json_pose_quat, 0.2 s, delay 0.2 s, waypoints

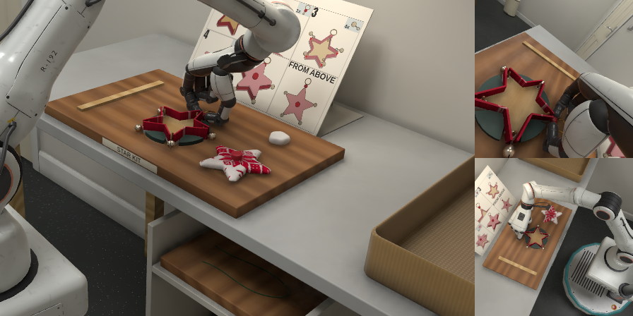R 642 166 22, 0 6 -100, -6 100 6, 1, tips 24 50 154, 26 83 157, 9 63 94, -14 59 84, -31 58 76. Camera -249 -832 656, 62 62 -47, 73 -67 8
{"arm": {"position": [0.642, 0.166, 0.022], "rotation": [0.001, -0.032, 0.999, 0.031], "gripper": 0.001, "thumb": [0.024, 0.050, 0.154], "index": [0.026, 0.083, 0.157], "middle": [0.009, 0.063, 0.094], "ring": [-0.014, 0.059, 0.084], "little": [-0.031, 0.058, 0.076]}}

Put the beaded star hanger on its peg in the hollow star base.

{"arm": {"position": [0.641, 0.166, 0.021], "gripper": 0.003, "thumb": [0.024, 0.049, 0.154], "index": [0.026, 0.083, 0.156], "middle": [0.009, 0.063, 0.095], "ring": [-0.015, 0.060, 0.083], "little": [-0.031, 0.058, 0.077]}}
